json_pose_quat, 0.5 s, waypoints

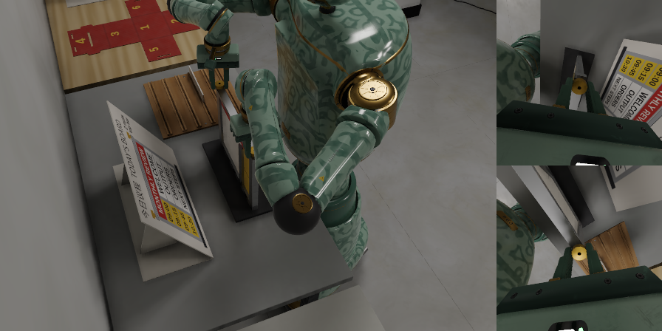R 307 -131 254, 1 0 -100, 95 -30 0, 25. L 304 137 253, 1 -1 -100, 100 1 1, 25. Base. Camera 598 882 1155, -22 -60 -77, -94 35 0
{"right": {"position": [0.307, -0.131, 0.254], "rotation": [0.000, 0.807, 0.590, 0.003], "gripper": 0.025}, "left": {"position": [0.304, 0.137, 0.253], "rotation": [0.006, 0.705, 0.710, -0.002], "gripper": 0.025}, "base": [0.000, 0.000, 0.000]}

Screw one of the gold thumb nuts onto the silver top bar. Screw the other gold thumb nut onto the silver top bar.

{"right": {"position": [0.306, -0.131, 0.255], "rotation": [0.000, 0.820, 0.573, 0.003], "gripper": 0.000}, "left": {"position": [0.304, 0.138, 0.253], "rotation": [0.004, 0.717, 0.697, -0.001], "gripper": 0.000}}
